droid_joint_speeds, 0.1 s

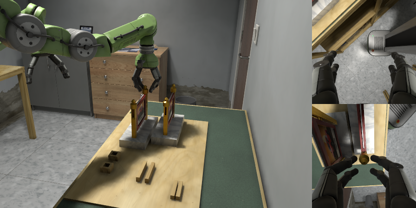R joints -11 39 21 44 133 130 14, 647 -92 179, 0 0 -100, -63 78 0, 31, tips 18 -23 146, 18 24 147, -18 23 146, -18 -23 146. L joints 1 -60 79 100 124 165 112, 307 129 222, -1 -30 -95, -100 2 0, 126, tips 18 74 147, 18 -74 147, -18 -74 147, -18 74 147. Torso joints 812. Base. Camera 58 -990 549, 54 75 -38, 82 -58 1

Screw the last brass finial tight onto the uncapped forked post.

[-0.05, -0.24, 0.36, -0.11, -0.02, 0.01, -1.95, 0.76, 0.000, 0.000, 0.000, 0.000, 0.000, 0.000, 0.000, 0.000, 0.000, 0.000, 0.000, 0.000, 0.00, 0.00, 0.00, 0.00, 0.00, 0.00, 0.00, 0.00, 0.000, 0.000, 0.000, 0.000, 0.000, 0.000, 0.000, 0.000, 0.000, 0.000, 0.000, 0.000, 0.000, 0.000, 0.000, 0.00]
